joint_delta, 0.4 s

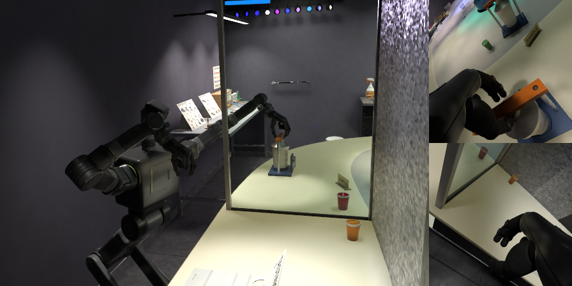R joints 136 55 -81 120 -76 89 -130, 363 -163 223, 0 0 -100, 94 35 0, 28, tips 15 25 125, 24 68 126, 6 68 125, -10 40 66, -21 40 59. L joints 3 101 36 74 90 -86 3, 406 629 209, 2 0 -100, -96 -27 -2, 36, tips 15 -21 124, 24 -72 125, 6 -72 125, -10 -41 65, -22 -39 58. Torso joints 234. Base. Camera 1249 -1241 663, -55 80 -23, 83 55 -5

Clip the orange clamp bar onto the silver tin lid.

R500500500500500500500499t500500500i500500500m500500500r500500500l500500500 L499506501497505498501507t500505500i500494500m500494500r500501501l501500502 B500500500
